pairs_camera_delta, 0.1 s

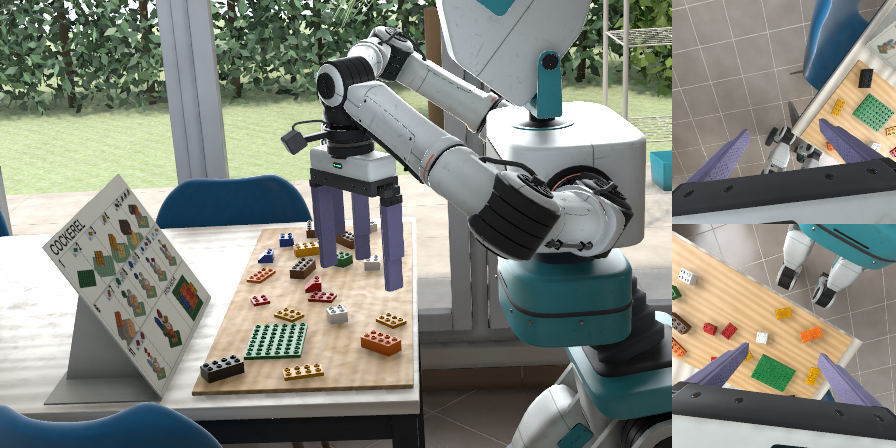R 24 26 1728, 7 95 31, 29 28 -92, 128. L 33 61 1397, 8 95 30, -62 -19 76, 128. Base. Camera 733, -7 -95 -30

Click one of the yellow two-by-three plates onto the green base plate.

R: position x=+32 y=+39 z=+28 rotation rx=-0.8 ry=-9.1 rz=-2.9 grip=-40 | L: position x=+0 y=+0 z=+0 rotation rx=-0.1 ry=+0.0 rz=+0.0 | base forward=+0 left=+0 turn_left=+0.0
